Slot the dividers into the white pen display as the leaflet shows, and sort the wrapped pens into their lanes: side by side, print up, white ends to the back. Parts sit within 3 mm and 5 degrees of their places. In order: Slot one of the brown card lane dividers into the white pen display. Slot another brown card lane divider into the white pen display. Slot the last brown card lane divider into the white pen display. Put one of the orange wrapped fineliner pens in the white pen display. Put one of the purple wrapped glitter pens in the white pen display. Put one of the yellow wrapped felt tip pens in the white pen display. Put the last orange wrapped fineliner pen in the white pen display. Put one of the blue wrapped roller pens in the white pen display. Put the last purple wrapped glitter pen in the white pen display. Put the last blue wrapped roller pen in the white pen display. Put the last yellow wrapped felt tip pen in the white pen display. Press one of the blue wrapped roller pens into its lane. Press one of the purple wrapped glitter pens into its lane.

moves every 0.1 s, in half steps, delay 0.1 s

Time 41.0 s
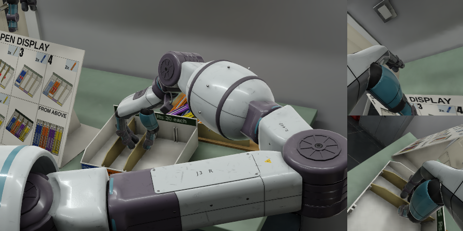C531 R468700549500599511406496535017t521539653i530577655m506577654e552649442 L394635602500600500491500400119t522514652i530370654m506370654e289623546

R503452501t500499500i500502500m500502500
R508424504498508501500
R517414508498518501500i500501500
R541430513498540501500
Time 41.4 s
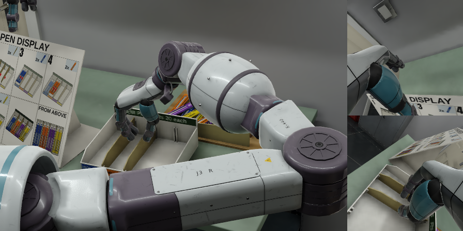C531 R469689550500599510408496538020t521538653i530578654m506578654e552647442 L394635602500600500491500400119t522514652i530370654m506370654e289623546

R564460519497560502500
R576484523498572504500
R577496524498576504500
R576502523499578503500
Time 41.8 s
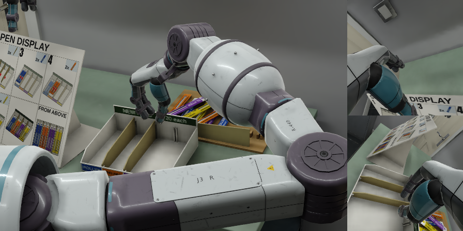C531 R482681554501600508431495573020t521538653i530578654m506579654e553649433 L394635602500600500491500400119t522514652i530370654m506370654e289623546

R576502523499576503500
R579502523501576502500
R579500523501576502500
R577500524503576501500
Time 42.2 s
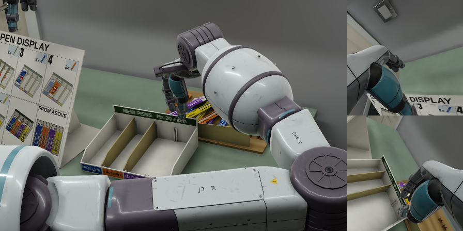C531 R496681558501600505472495596020t521538653i530578654m506579654e553651430 L394635602500600500491500400119t522514652i530370654m506370654e289623546

R577502524503576501500
R571506522503570501500
R560510517503560501500
R540520512502538499500e500504514 Le498500501
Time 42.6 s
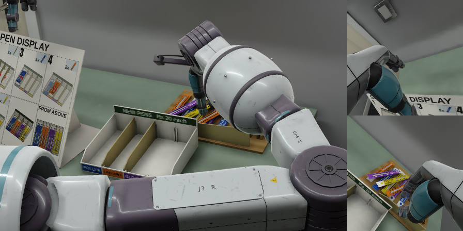C531 R513682563501600505529494596020t521538653i530578654m506579654e553650432 L394635602500600500491500400119t522514652i530370654m506370654e289623546

R519528506501520497500
R506526501
hold
hold
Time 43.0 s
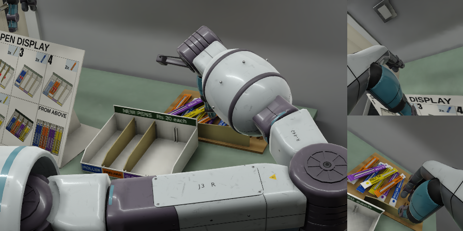C531 R516686564502600506541494591020t521538653i530578654m506579654e553651433 L394635602500600500491500400119t522514652i530370654m506370654e289623546

hold
R500520500
R502540499502498499500
R502550499
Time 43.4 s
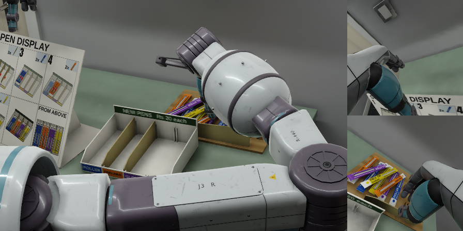C531 R516688564503600506541494591020t521538653i530578654m506579654e553651432 L394635602500600500491500400119t522514652i530370654m506370654e289623546

R502546499
R500538500
R500532500
R500518500
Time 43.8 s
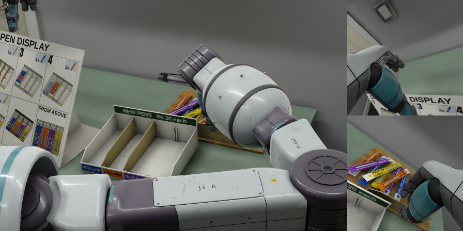C531 R517697564503600506540493591020t521538653i530578654m506579654e553653431 L394635602500600500491500400119t522514652i530370654m506370654e289623546

hold
R500500500
Rt500501500i500499500m500498500
Rt500504500i500495500m500495500
hold
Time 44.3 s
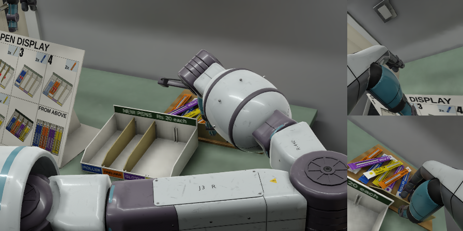C531 R517699564503600506540493591019t521538653i530577654m506578654e553653431 L394635602500600500491500400119t522514652i530370654m506370654e289623546

Rt500504500i500495500m500495500
Rt500503500i500495500m500495500
Rt500503500i500495500m500495500
Rt500503500i500495500m500495500
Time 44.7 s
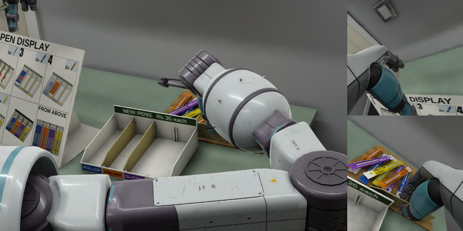C531 R517699564503600506540493591008t521543653i530571655m506571655e553653431 L394635602500600500491500400119t522514652i530370654m506370654e289623546

Rt500504500i500495500m500495500
Rt500504500i500495500m500495500
Rt500499500i500498500m500499500
Rt501506498i500496498m500498499
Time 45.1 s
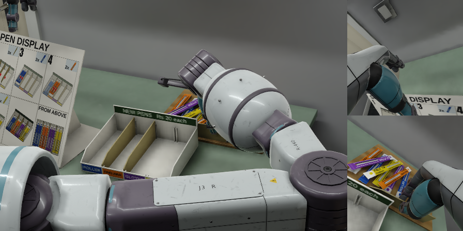C531 R517699564503600506540493591000t521545653i530566655m506566655e553653431 L394635602500600500491500400119t522514652i530370654m506370654e289623546

Rt501513495i499493496m501497497
Rt502518494i499490496m501495497
hold
Ri500490496
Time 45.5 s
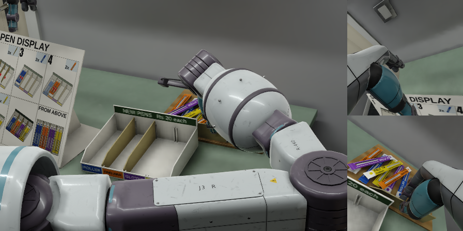C531 R517699564503600506540493591000t521547652i529566654m506566654e553653431 L394635602500600500491500400119t522514652i530370654m506370654e289623546

Ri500489496
hold
R500496500
R500476500
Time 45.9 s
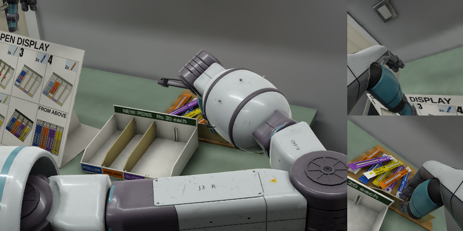C531 R517699564503600506540493591000t522547652i530565655m506566654e553653431 L394635602500600500491500400119t522514652i530370654m506370654e289623546

R500450500
R500430500
R497422499500498500500
R491420497500490500500
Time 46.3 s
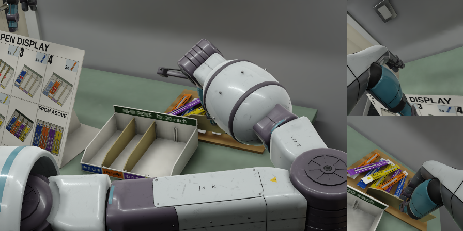C531 R517688564503600507540493591000t522547652i530565655m506566654e553651432 L394635602500600500491500400119t522514652i530370654m506370654e289623546

R480426489500476500500
R464452479500452500500
R448482467498430501500
R441500463498418501500
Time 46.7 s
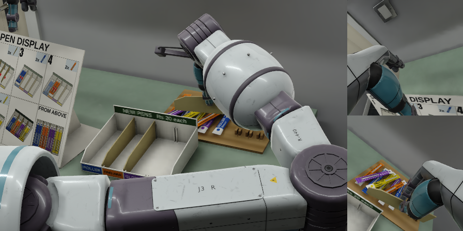C531 R511676561502600507517492598000t522547652i530565655m506566654e553651428 L394635602500600499491499400119t522514652i530370654m506370654e289623546

R438502463499416503500
R438502463499416503500
R438502463499416503500
R439502464499416503500
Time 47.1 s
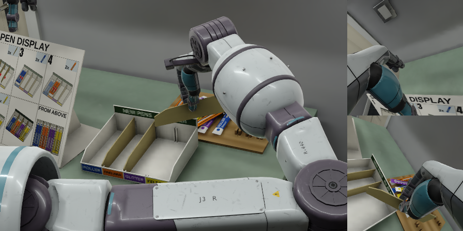C531 R498676553499600507460493591000t522547652i530565655m506566654e553653425 L394635602500600500491500400119t522514652i530370654m506370654e289623546

R437500465498418504500
R440502466497420502500
R445502470497426502500e499482544 Le498500501
R461508478497446502500
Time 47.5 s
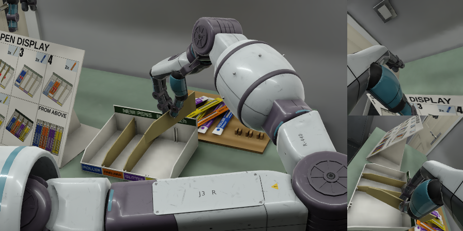C531 R486676546495600506417493555000t522547652i530565655m506566654e553650431 L394635602500600500491500400119t522514652i530370654m506370654e289623546

R477514487497468502500
R491510494
R496504498498496501500
hold
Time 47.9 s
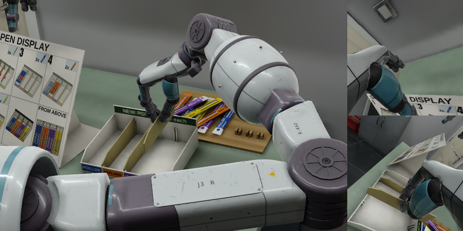C531 R482677543494600504408493537000t522547652i530565655m506566654e553649434 L394635602500600500491500400119t522514652i530370654m506370654e289623546

hold
R499514503498502501500
R501528504497502502500
R502536503498502504500
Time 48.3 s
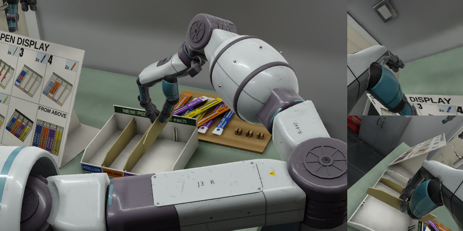C531 R481679544493600503408492538000t522547652i530565655m506566654e553649434 L394635602500600500491500400119t522514652i530370654m506370654e289623546

R502532503
R501530502
R498524501
R500514500
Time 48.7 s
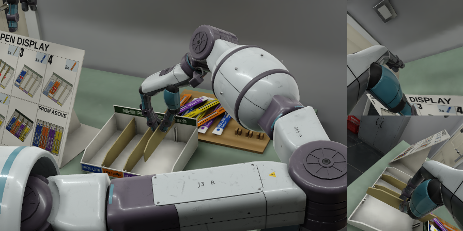C531 R482686544491600502408491539000t522547652i530565655m506566654e553650434 L394635602500600500491500400119t522514652i530370654m506370654e289623546

hold
R500500500
hold
hold
R501506502497500499500
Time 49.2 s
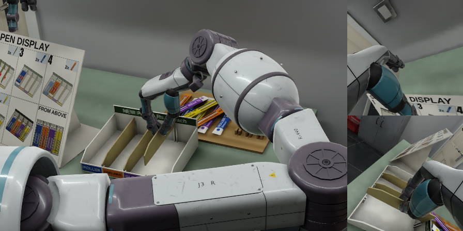C531 R482687544491600502408491539000t522547652i530565655m506566654e553650434 L394635602500600500491500400119t522514652i530370654m506370654e289623546

R503512505496498501500
R503518505
R502518503
hold
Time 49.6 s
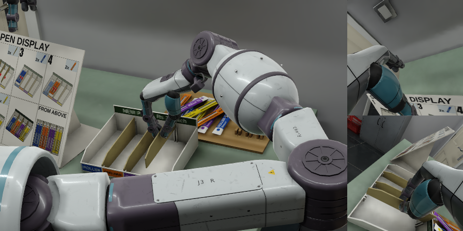C531 R482690545491600500408492538000t522547652i530565655m506566654e553650435 L394635602500600500491500400119t522514652i530370654m506370654e289623546

hold
R500500500
R500500500498500501500
hold
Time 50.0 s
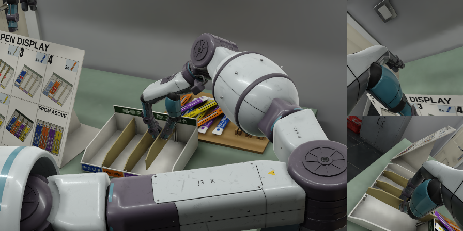C531 R482690545491600500408492538000t522547652i530565655m506566654e553650435 L394635602500600500491500400119t522514652i530370654m506370654e289623546

hold
R500502500
R500504500502502499500
R500508500503502498500
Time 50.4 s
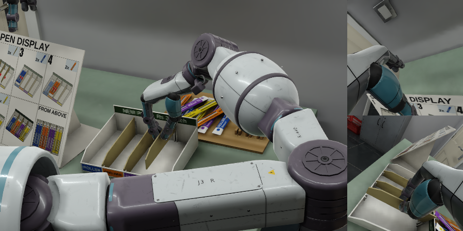C531 R482690545491600500408492538000t522547652i530565655m506566654e553650435 L394635602500600500491500400119t522514652i530370654m506370654e289623546

R500510500
R499512503
R499512503
R501512502
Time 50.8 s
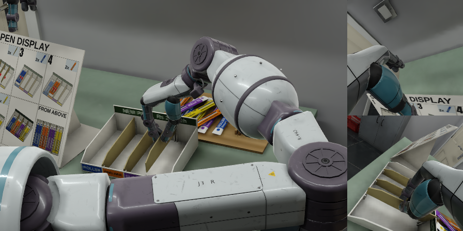C531 R482693545492600501408492539000t522547652i530565655m506566654e553651434 L394635602500600500491500400119t522514652i530370654m506370654e289623546

R500514500
R500514500
R500512500
R500512500
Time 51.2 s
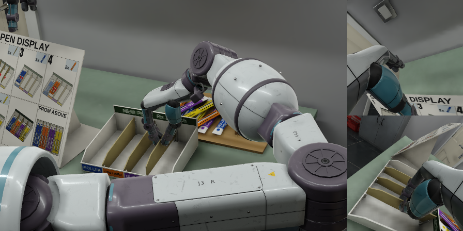C531 R482695545492600501408492539000t522547652i530565655m506566654e553651434 L394635602500600500491500400119t522514652i530370654m506370654e289623546

R500512500
R500512500
R500512500
R500512500
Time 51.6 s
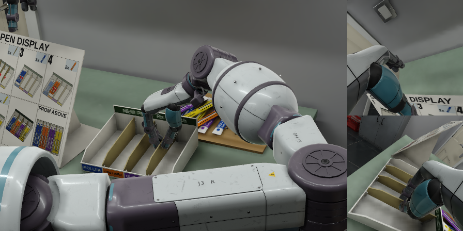C531 R482698545492600501408492539000t522547652i530565655m506566654e553651434 L394635602500600500491500400119t522514652i530370654m506370654e289623546

R499512498
R499510498
R500506500
hold
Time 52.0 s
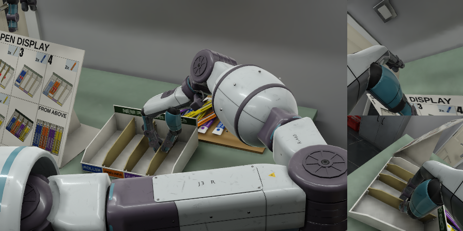C531 R482699545492600501408492539000t522547652i530565655m506566654e553652434 L394635602500600500491500400119t522514652i530370654m506370654e289623546

hold
R500502500
Rt502512497i500492497m500497499
Rt501504499i500497499m500499500
Rt500499500i500501500m500501500
hold
Rt500499500i500501500m500501500
Ri500501500m500501500
Rt500497500i500503500m500503500
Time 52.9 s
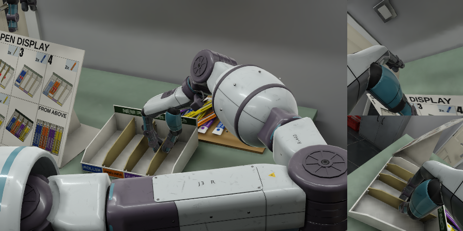C531 R482700545492600501408492539002t522545653i530567655m506568654e553652434 L394635602500600500491500400119t522514652i530370654m506370654e289623546

Rt500492500i500511501m500508500
Rt500492500i500509500m500508500
Rt500495500
Rt500500501
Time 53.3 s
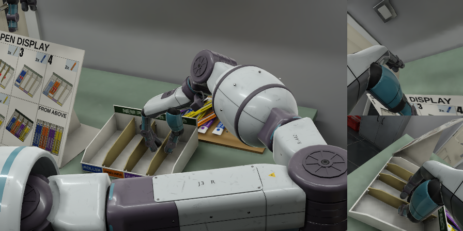C531 R482700545492600501408492539018t521538653i530576655m506576654e553652434 L394635602500600500491500400119t522514652i530370654m506370654e289623546

Rt500502500
hold
hold
R500478500
R500452500
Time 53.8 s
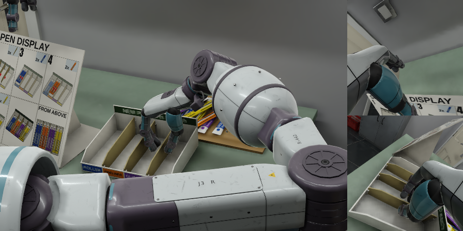C531 R482700545492600501408492539016t521540653i530577655m506576654e553652434 L394635602500600500491500400119t522514652i530370654m506370654e289623546

R500428500
R500422500
R501434502
R501454502500500500500
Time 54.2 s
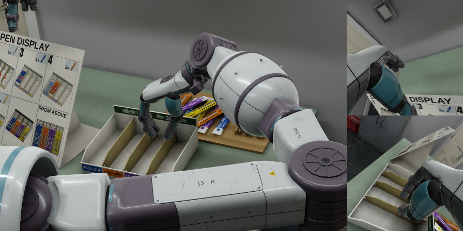C531 R482685545492600502408492539016t521540653i530577655m506576654e553649435 L394635602500600500491500400119t522514652i530370654m506370654e289623546

R500478500
R500492500
hold
hold
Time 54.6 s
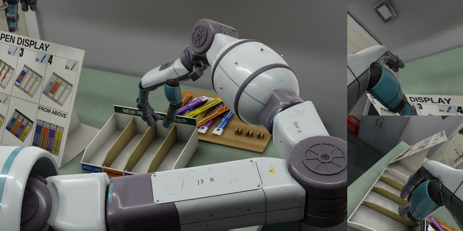C531 R482681545492600501408492539016t521540653i530577655m506576654e553648435 L394635602500600500491500400119t522514652i530370654m506370654e289623546

Rt500498501i500503501
Rt499487503i498516503m500492493
Rt499470503i495534502m501478471
Rt500456499i494543498m502478452
Rt501463497i493534496m502487454
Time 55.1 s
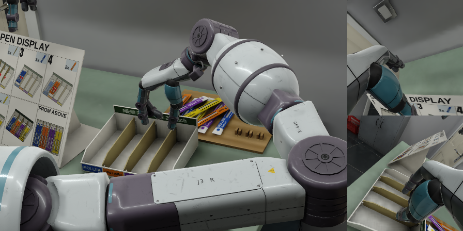C531 R482681545492600501408492539049t520513656i526608657m507555626e553648435 L394635602500600500491500400119t522514652i530370654m506370654e289623546

Rt501474495i496521495m501500469
Rm500501485
Rt500494499m500501493
hold
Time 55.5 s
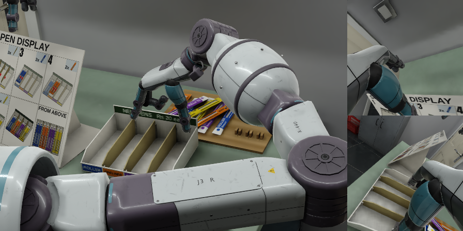C531 R482681545492600501408492539082t521487652i522625654m508554594e553648435 L394635602500600500491500400119t522514652i530370654m506370654e289623546

hold
hold
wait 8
R510500508494506502500t500507501i499498500
R522500519488512504500t500511501i499494500e500502517 Le501500502
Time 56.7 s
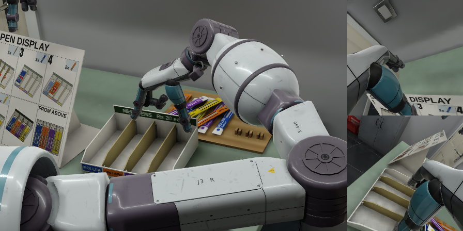C531 R483681545491600500409492540080t521488652i522623655m508554593e553648436 L394635602500600500491500400119t522514652i530370654m506370654e289623546

R533502531483516504500t500513501i499492500
R539504539482518505500t500511501i500494499
R543502548482518505500t500511500
R546502553482518505500t500511500i500496499
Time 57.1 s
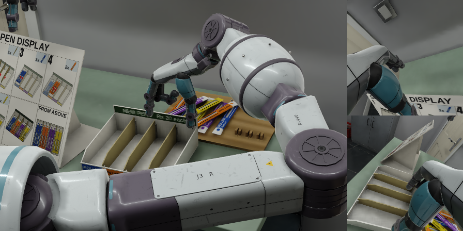C531 R490681552487599489414494551060t521503653i521612655m508554593e552647442 L394635602500600500491500400119t522514652i530370654m506370654e289623546

R546502560483518507500t500511500i500493500
R549502564485516506500t500511500i500491500
R547502565487516506500t500511500i500490500
R547502565487514506500t500510500i500491500
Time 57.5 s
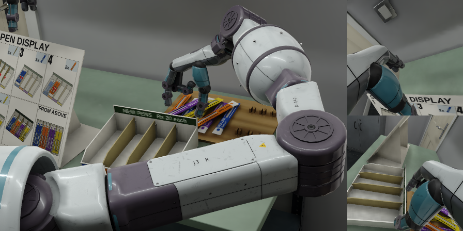C531 R499681565480596480421496561042t521516653i521603655m508554593e550644453 L394635602500600500491500400119t522514652i530370654m506370654e289623546

R549502564487514506500t500509500i500490500e486496561
R547502565487514506500t500509500i501490500e483496563
R548506562487514506500t500509500i501489500
R546506563487514506500t500509500i501489500
